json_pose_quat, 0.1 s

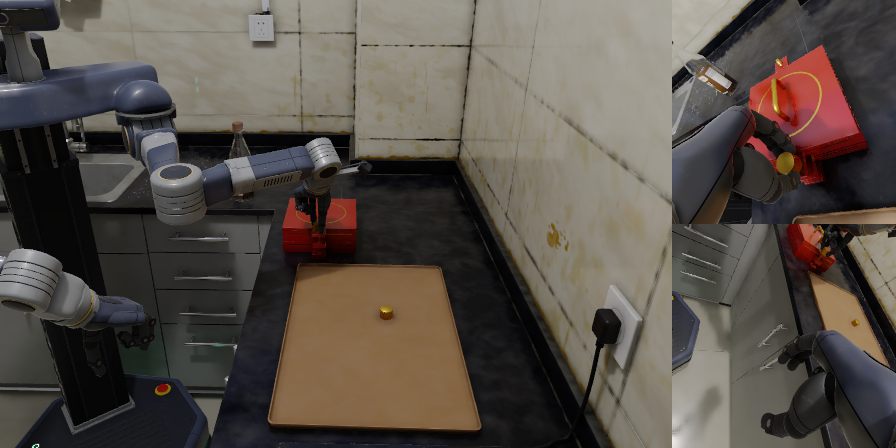R 509 -29 91, -1 0 -100, -34 94 0, 63, tips 15 8 124, 24 85 125, 7 85 125, -10 40 66, -21 39 60. L 316 510 88, 0 0 -100, 91 -41 0, 19, tips 15 -28 125, 24 -62 126, 6 -63 125, -10 -40 66, -21 -39 59. Base. Camera 1284 -181 684, -71 54 -45, 61 79 0
{"right": {"position": [0.509, -0.029, 0.091], "rotation": [0.002, 0.171, -0.985, -0.001], "gripper": 0.063, "thumb": [0.015, 0.008, 0.124], "index": [0.024, 0.085, 0.125], "middle": [0.007, 0.085, 0.125], "ring": [-0.010, 0.040, 0.066], "little": [-0.021, 0.039, 0.060]}, "left": {"position": [0.316, 0.510, 0.088], "rotation": [0.002, 0.840, 0.543, 0.001], "gripper": 0.019, "thumb": [0.015, -0.028, 0.125], "index": [0.024, -0.062, 0.126], "middle": [0.006, -0.063, 0.125], "ring": [-0.010, -0.040, 0.066], "little": [-0.021, -0.039, 0.059]}, "base": [0.000, 0.000, 0.000]}

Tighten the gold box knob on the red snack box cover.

{"right": {"position": [0.510, -0.030, 0.091]}, "left": {"position": [0.315, 0.510, 0.089], "rotation": [0.002, 0.933, 0.360, 0.000], "gripper": 0.003, "thumb": [0.016, -0.046, 0.120], "index": [0.023, -0.054, 0.123], "middle": [0.006, -0.058, 0.123], "ring": [-0.010, -0.040, 0.063], "little": [-0.020, -0.039, 0.056]}}
